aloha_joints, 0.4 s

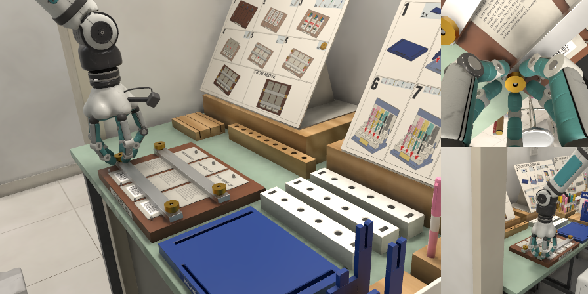R joints -1 8 135 -1 36 -166, 423 5 49, 0 -1 -100, -98 21 -1, 31, tips 0 -23 147, 22 -7 146, 14 19 147, -14 19 147, -23 -8 147. Torso joints 571. Base. Camera 205 -822 392, 45 81 -39, 85 -52 -9
[-0.017, 0.143, 2.360, -0.011, 0.634, -2.904, 0.20, 0.000, -0.023, 0.147, 0.022, -0.007, 0.146, 0.014, 0.019, 0.147, -0.014, 0.019, 0.147, -0.023, -0.008, 0.147, 0.571, 0.000, 0.000, 0.000]

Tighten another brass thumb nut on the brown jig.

[-0.018, 0.145, 2.359, -0.013, 0.635, -2.821, 0.04, 0.000, -0.015, 0.147, 0.015, -0.005, 0.147, 0.009, 0.013, 0.147, -0.010, 0.014, 0.147, -0.013, -0.004, 0.146, 0.571, 0.000, 0.000, 0.000]
